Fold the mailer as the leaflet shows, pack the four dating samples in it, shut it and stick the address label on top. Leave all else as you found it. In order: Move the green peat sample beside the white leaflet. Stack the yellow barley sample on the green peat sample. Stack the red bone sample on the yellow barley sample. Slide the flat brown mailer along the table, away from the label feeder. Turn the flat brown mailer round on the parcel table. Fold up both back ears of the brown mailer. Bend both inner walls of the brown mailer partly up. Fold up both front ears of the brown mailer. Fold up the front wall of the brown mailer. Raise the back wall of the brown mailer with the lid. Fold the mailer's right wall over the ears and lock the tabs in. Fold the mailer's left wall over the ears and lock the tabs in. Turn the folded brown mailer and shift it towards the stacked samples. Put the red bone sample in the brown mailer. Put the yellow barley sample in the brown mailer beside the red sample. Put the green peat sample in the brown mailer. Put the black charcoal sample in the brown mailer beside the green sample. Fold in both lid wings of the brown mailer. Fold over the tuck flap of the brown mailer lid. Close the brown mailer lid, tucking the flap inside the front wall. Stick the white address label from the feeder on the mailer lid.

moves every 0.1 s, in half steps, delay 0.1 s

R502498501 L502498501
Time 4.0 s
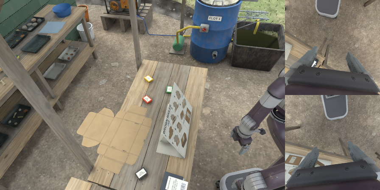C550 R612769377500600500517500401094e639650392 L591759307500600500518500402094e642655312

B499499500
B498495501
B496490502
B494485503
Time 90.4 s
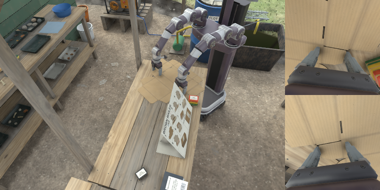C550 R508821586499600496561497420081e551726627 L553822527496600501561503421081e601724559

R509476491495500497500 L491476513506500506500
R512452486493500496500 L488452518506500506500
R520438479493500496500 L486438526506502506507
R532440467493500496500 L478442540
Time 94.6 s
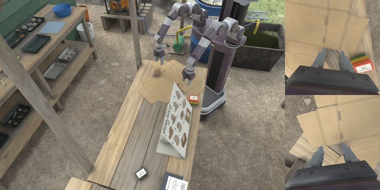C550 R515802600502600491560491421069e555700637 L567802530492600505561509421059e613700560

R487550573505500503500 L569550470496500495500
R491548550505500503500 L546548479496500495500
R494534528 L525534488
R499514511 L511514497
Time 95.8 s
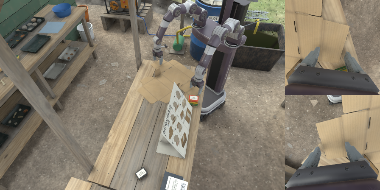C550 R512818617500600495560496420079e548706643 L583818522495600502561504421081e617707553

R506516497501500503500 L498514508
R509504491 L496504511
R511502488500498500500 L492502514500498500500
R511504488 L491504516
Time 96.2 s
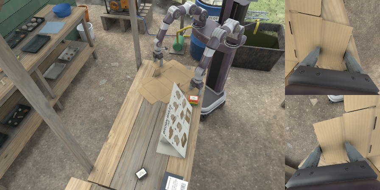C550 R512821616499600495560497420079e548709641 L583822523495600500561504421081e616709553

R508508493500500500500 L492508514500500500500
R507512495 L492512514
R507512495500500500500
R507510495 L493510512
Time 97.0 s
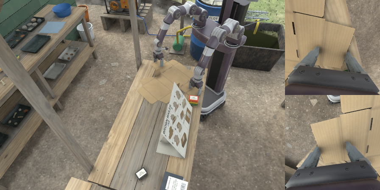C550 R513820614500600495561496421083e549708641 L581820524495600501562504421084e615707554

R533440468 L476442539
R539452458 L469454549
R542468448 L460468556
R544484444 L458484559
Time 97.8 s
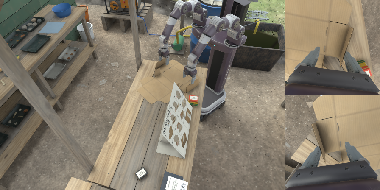C550 R526803598501600494561495421079e560697634 L569804541493600502561505421081e612696566

R539464549 L558464527
R566486571500500500500 L586486547500500500500
R576500578 L595502555498500499500
R572512573502500501500 L588512551
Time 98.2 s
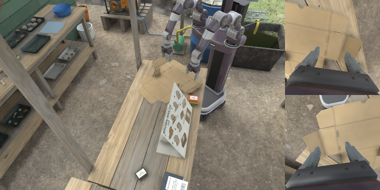C550 R535798607501600493560494421079e566687640 L580799547493600503561507421081e619687570

R550540550 L560540535499500497500
R529566527 L532566520
R512568511503500499500 L513568509499500497500
R504552505 L503552504
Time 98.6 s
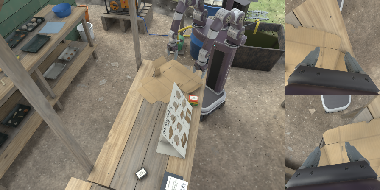C550 R546807618500600494560495420079e567687642 L593807555494600502561505421081e621687571

R504528502 L503526504
L505506503
hold
hold
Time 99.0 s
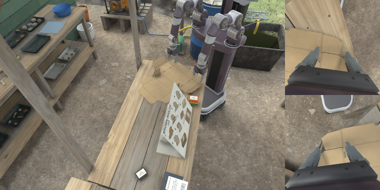C550 R546814618500600495560496420079e565692639 L594814555494600501561504421081e618692570

R502516501498500499500 L498516504
R504534502495502497500 L499534506
R505538503493502496500 L501536507500498500500
R508528502 L502526505
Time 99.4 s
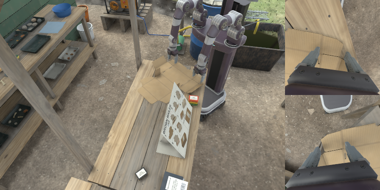C550 R547818618501600493560494420079e564696639 L593818556494600501561504421081e617696569

R510514499496500498500 L498514508
R511504492498500499500 L494504511
R510500490 L492502514500500500500
R508498489 L490504515
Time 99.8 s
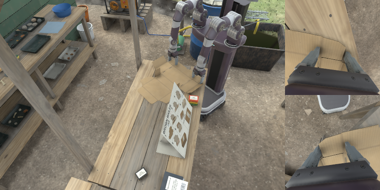C550 R548822617503599490560491420079e563699638 L593822557495600501562504422081e614698569

R507498492 L491508513500500500500
L492510511
L492512511
R505496491 L492508511
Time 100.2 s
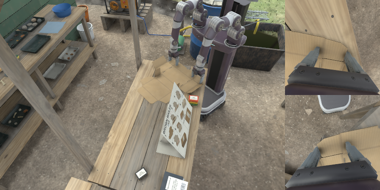C550 R549822617502600491560492420082e564699637 L592822558495600500562503421082e613699570

R505486491496500498507 L492494511504498502500
R506474489 L491474513506498506500
R511456483 L487452516506500506500
R520442477 L483438523506500506500
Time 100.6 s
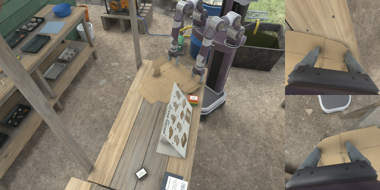C550 R549820617501600492560493420083e564697637 L592820558495600501562504422084e614697570

R529444464 L472442535506500506500
R535454453 L464454544508498507500
R535466449 L459468546
R535474453497500496460 L462478545504500505460
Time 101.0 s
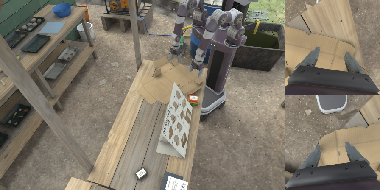C550 R554809610502600491560492420079e571689637 L587808564493600504562507422081e617688576

R524484470496500498460 L476488530504500502460
R510492490498500499460 L493492512504500502460
R503498499500500500485 L500496504501500503485
hold
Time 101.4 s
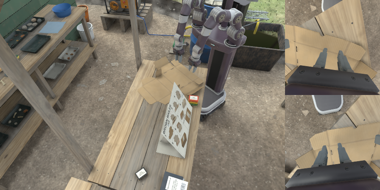C550 R558805604503599490560490420035e575687634 L582806571491599506562510422036e616687580

hold
R503500499498500499500 L498502504502500501500
R516514484492500493500 L486514517508500507500
R527530467485500490500 L475530534515500510500
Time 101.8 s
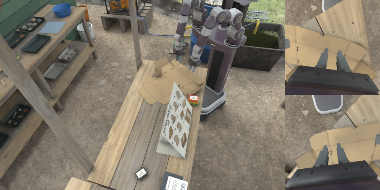C550 R558806603503599490560490420029e575687634 L582806571490599506562511422030e616687581

R529544464482500488500 L473544537516500513500
R526550469483500489500 L476550532516500513500
R518546480489500492500 L486546522510500510500
R509532491 L494532511
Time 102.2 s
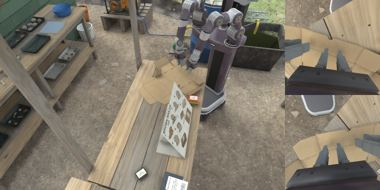C550 R564814596511597479558477422029e574696632 L576815578483597517561524424030e614696580

R501488503503500504500 L502486501495500497500
R493444512512500511500 L509442491487500491500
R480422532514500512500 L526422473485500490500
R472422546513500509500 L537426454490500490500
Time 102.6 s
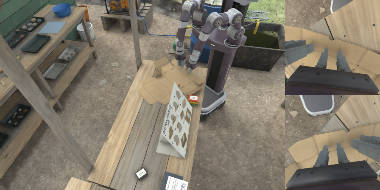C550 R564813596509598481558479422029e575694631 L576813578484598514561521423030e613694581

R491436536 L525444445494500494500
R519452520504504502500 L503464445496504498500
R540468510501528498500 L471476452494528506500
R551484507497552496537 L444484465492552514470
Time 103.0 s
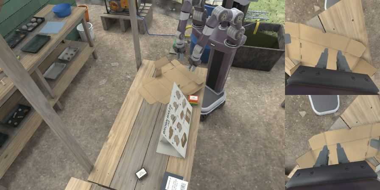C550 R562799603505599486558486420029e579681637 L580801567488599509561515422030e619684578

R552494508495566497500 L429494484492564518500
R552500513495570497500 L424506502491568520500
R551506514496570495500 L423516515491568520500
R547516510494568494500 L428524522493568521500
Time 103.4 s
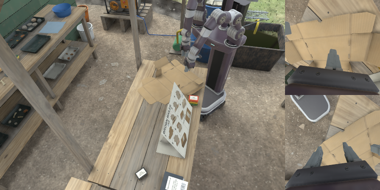C550 R573798605499598482517483403066e587677639 L566800563480597511519515403000e615689576

R533532502493568496500 L436530529493568521500
R521544495495568497500 L442536535492570523500
R505546491496568495500 L452536533492568523500
R493544492493568496500 L462532532493568521500
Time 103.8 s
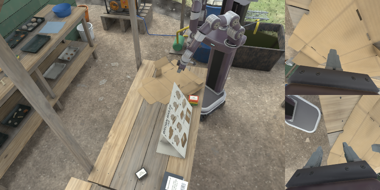C550 R580804605492598480466479409066e593683638 L551806569473595518467509406000e608700577

R488534498493568496500 L474524527493568521500
R489524503495564497500 L483518523493564521500
R495512504496540498500 L491510513495540513500
hold
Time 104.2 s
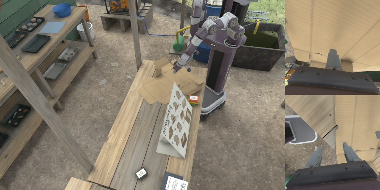C550 R578813604486597483424478438066e594691635 L545812574471592527425496434000e605709577

hold
hold
R500490509503472499463 L497504489502502501500
R498482517505446496500 L488512475501506503500
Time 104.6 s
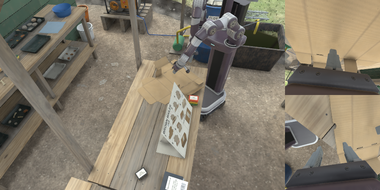C550 R578813604485597483421477443066e594691635 L544813575471591528421494438000e605710577

R495478527506436494500 L486522467499506502500
R491478534505436496500 L487528470500504500500
R488484543505438496500 L492528482500504500500
R485488553503436495500 L501526494499504502500
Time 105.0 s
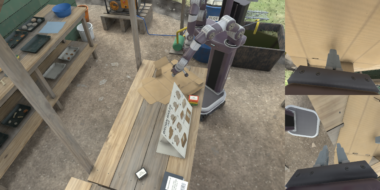C550 R577809609496598481452482414029e590687641 L541818568471591530419494442000e603717572

R481496556503436495500e470502534 L518514510
R481504556503438495500e464506524 L535508524
R481508551501438494500 L546510532
R482508549501436494500 L551510535
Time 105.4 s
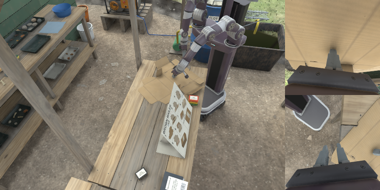C550 R573808621508598484497484401029e584687649 L544820569470591530418492443000e604717572

R487506545499436493500 L553510536
R490504540499440493500 L553510536
R490504531499456493500 L555510537
R492504523500474496500 L553510536
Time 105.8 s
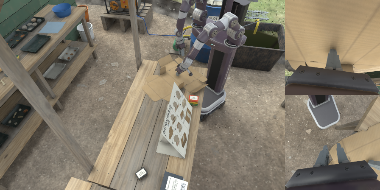C550 R569809630520597489541482411029e578689653 L553820575470591529418491443000e608712575

R498502512 L552510533
R500498504502498501500 L549510531
R502498501 L533510523
hold
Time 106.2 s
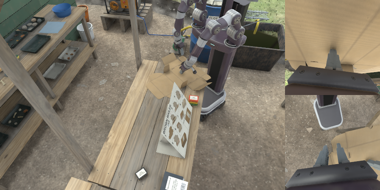C550 R568810634523597492551481416029e575690654 L561820580470591529418491443000e613709578

hold
L510508508
hold
L511504506
R506502506499496502500 L520476502
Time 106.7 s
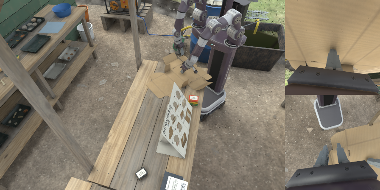C550 R568810633523597492551481416029e575690654 L563820581470591530418492443000e613709579

R509506512497494501500 L531446494502498496500
R509504509 L548444483505480487500
L567466477509460475529
R502500501 L574486472511450472500
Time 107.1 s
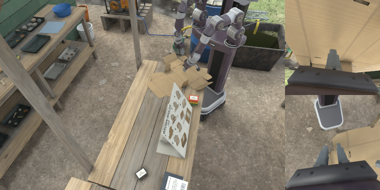C550 R569811635523597492553480418029e576691654 L569812580472591530422496438000e618701578

L578498470512448470500
L578502470509448471500
L580502471507446470500
L580502471507446470500
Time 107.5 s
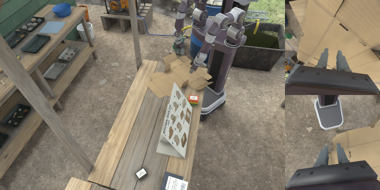C550 R569811635523597492553480418029e575691654 L585811573481594528451516414029e622695574

L578502470505448471500
L577504467503448470500
L576504469503448470500
L571504470502446471500
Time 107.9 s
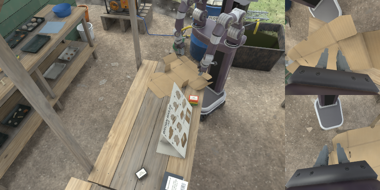C550 R569811635523597492553480418029e576691654 L601812566490596526492526404029e626692567

R502498501 L566504472500446470500
L556504476500446470500
L546504478499450472500
L536502483497464480500
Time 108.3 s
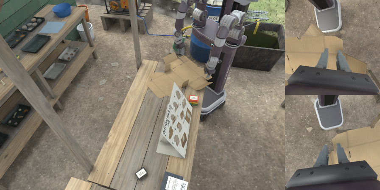C550 R569811635523597492553480418029e576691654 L614813559499597526535524410029e629691560

Re502500501 L529500489497482489500e502498483
L518500496498492495500
hold
hold
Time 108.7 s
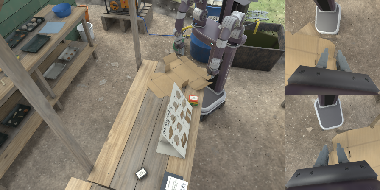C550 R569811635523597492554480418029e576691655 L620813556504597525553519417029e630691557

L502498501
R502500501 L502500501
R504510497497500496500 L501508503503500504500
R507520495494500494500 L498518504506498506500
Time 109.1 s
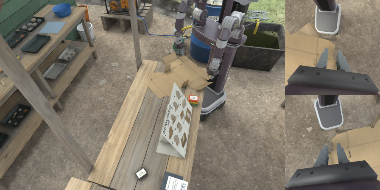C550 R569811635523597492554480418029e576691654 L620814556504597525553519417029e630691557

R508526493491502495500 L497524505508496507500
R508528493491502495500 L497526505507496508500
R508524493493502496500 L499522506507498508500
R507518495495502497500 L499514506506498506500
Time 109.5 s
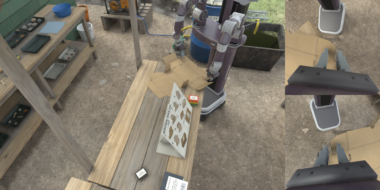C550 R571817633527595486552473419029e573697654 L619819557499595531553527420029e630697553

R509510491496500498500 L496508511
R510502485 L491500516
R509492487 L491488516
R508484490 L494476515
